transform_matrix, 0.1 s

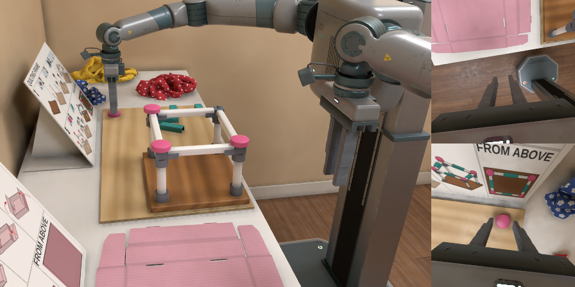R 725 -400 42, 0 0 -100, -3 -100 0, 56. L 313 449 221, 0 0 -100, -2 -100 0, 31. Base. Camera 714 1100 640, -21 -87 -45, -97 22 4
right matrix: 1.000 -0.028 0.004 0.725 -0.028 -1.000 0.004 -0.400 0.004 -0.004 -1.000 0.042; gripper: 0.056
left matrix: 1.000 -0.019 0.003 0.313 -0.019 -1.000 0.000 0.449 0.003 0.000 -1.000 0.221; gripper: 0.031
base: 0.000 0.000 0.000

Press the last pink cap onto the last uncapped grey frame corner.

right matrix: 1.000 -0.027 0.004 0.726 -0.027 -1.000 0.003 -0.399 0.004 -0.003 -1.000 0.028
left matrix: 1.000 -0.019 0.003 0.313 -0.019 -1.000 -0.001 0.449 0.003 0.001 -1.000 0.221
